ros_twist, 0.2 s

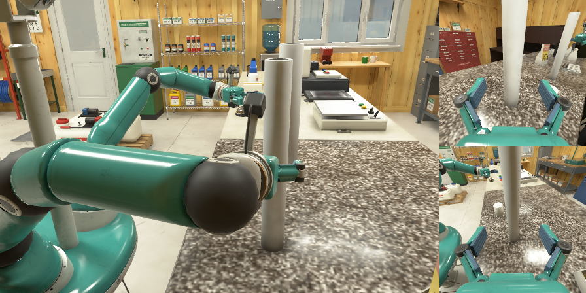R 593 -211 269, 19 94 -28, 98 -19 0, 96. L 567 439 228, 72 -70 0, -70 -72 0, 96. Camera 584 -705 491, -12 93 -36, 99 11 -3

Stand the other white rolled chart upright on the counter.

right_twist: {linear: {x: -0.004, y: -0.015, z: 0.006}, angular: {x: 0.00, y: 0.00, z: 0.00}}
right_gripper: {position: 0.096}
left_twist: {linear: {x: 0.000, y: 0.000, z: 0.000}, angular: {x: 0.00, y: 0.00, z: 0.00}}
left_gripper: {position: 0.096}
